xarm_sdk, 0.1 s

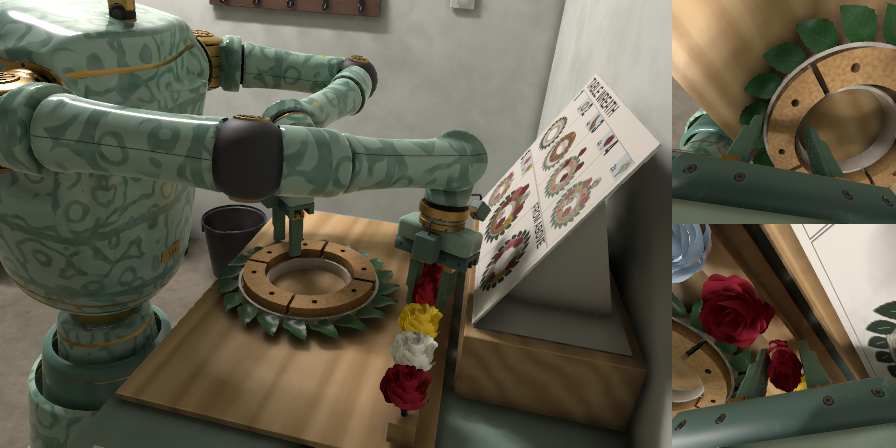R 615 -60 72, -4 -12 -99, 93 -38 0, 36. L 352 68 60, 0 0 -100, 71 -70 0, 54. Base. Camera 647 -760 523, -22 87 -44, 96 26 5
right.set_servo_cartesian([614.9, -60.0, 72.5, 179.8, 7.1, 67.9])
right.set_gripper_position(277)
left.set_servo_cartesian([352.0, 68.0, 60.4, -179.8, 0.2, 45.2])
left.set_gripper_position(414)
base.move(0.0, 0.0, 0.0)

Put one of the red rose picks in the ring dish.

right.set_servo_cartesian([614.6, -60.4, 104.9, 179.8, 7.0, 67.9])
right.set_gripper_position(237)
left.set_servo_cartesian([367.2, 77.2, 93.9, -180.2, 0.4, 46.7])
left.set_gripper_position(538)
base.move(0.3, 0.1, 0.0)
